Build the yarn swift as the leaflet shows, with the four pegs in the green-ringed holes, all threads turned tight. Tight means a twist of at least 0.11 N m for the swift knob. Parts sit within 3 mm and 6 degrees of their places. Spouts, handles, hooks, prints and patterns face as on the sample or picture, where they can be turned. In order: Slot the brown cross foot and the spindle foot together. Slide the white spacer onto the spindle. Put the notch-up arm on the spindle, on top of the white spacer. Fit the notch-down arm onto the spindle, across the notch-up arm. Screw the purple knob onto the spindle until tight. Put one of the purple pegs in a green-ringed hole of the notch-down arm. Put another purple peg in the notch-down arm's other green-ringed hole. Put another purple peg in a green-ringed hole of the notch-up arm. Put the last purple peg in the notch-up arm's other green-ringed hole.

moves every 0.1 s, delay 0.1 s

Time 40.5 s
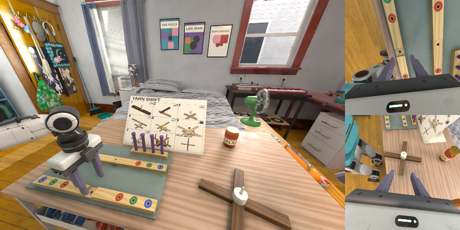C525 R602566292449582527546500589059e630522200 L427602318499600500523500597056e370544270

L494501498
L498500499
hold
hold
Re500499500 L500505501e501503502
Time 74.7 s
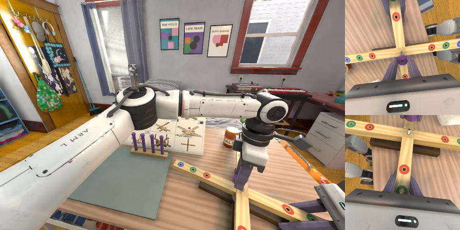C525 R588615299449582526546500589035e631535210 L557592314500600500454500411034e481524313

L508502496
L510504495
L509506496
L506508498
L502510500
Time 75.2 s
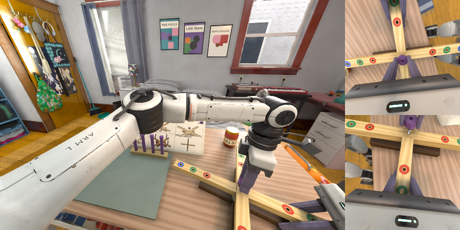C525 R588615299449582526546500589035e631535210 L561594312500600500454500411034e485525312

L500510500
L500508500
hold
hold
hold
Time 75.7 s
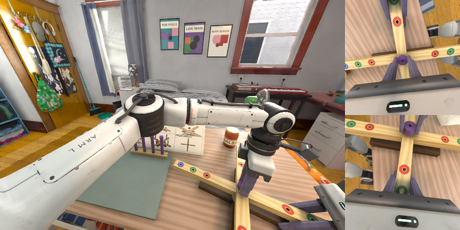C525 R588615299449582526546500589035e631535211 L561597312500600500454500411034e486527312

hold
L499501500500522500504e500499500
L499501500500544500500
L500501500500552500500
L500501500500552500500e501505501
L499501500500552500500
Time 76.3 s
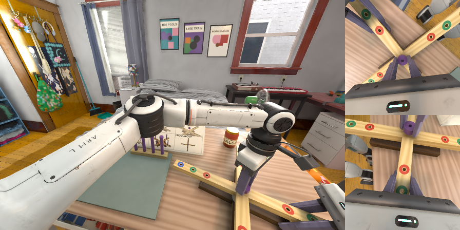C525 R588615299449582526546500589035e631535210 L561597312501600500411501455034e485528312

L499501500500550500500
L499501500500538500500
R500500500500500500500 L499501500500524500500e501500500
L499501500500518500500
L499501500500517500500
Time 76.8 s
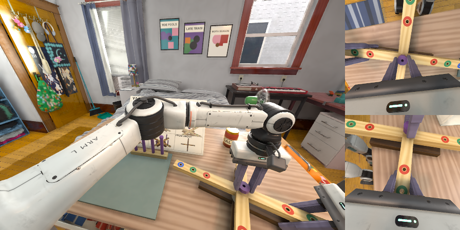C525 R587615299449582526546500589035e631535210 L561597312500600500403500524034e486530312

L499501500500517500500
L499501500500520500500
L499501500500532500500
L499501500500545500500e501500500
L499501500500551500500
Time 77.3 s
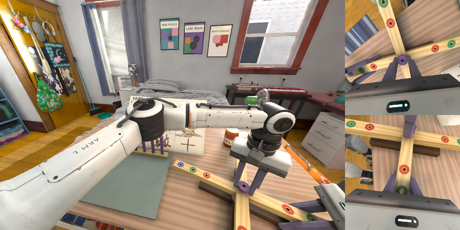C525 R587615299449582527546500589035e631535210 L561597312500600500425500567034e486531313

L499501500500552500500
L499501500500552500500
L499501500500552500500e498503501
L499501500500552500500
L499501500500552500500
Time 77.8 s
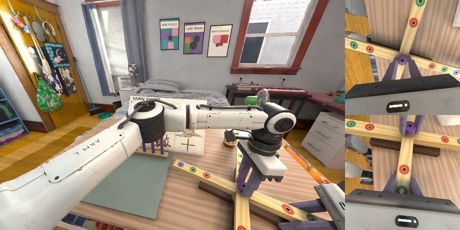C525 R587615299449582527546500589035e631535210 L561597312500600500515500599034e486533313

L499501501500552500500e499502501
L499501501500552500500
L499501500500552500500
L499501500499552499500e500500501
L499501500499552500500
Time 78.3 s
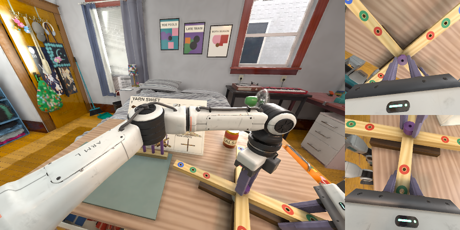C525 R587615299449582526546500589035e631535211 L561598312500600501591500542034e486534313

L499501501500550500500
L499501501500538499500
L499501501500524500500
L500501501500518500500
L500501500500517499500
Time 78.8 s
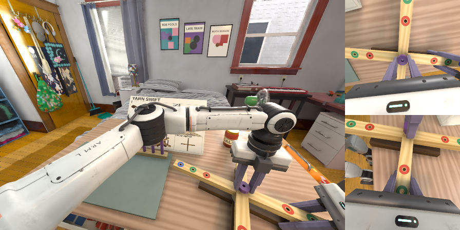C525 R587614299449582526546500589035e631535210 L561597312500600500596500472034e486535313

L500501500500517500500
L500501501499519500500e499498500
L500501500499532499500
L500501500500545499500
L500501500500551500500
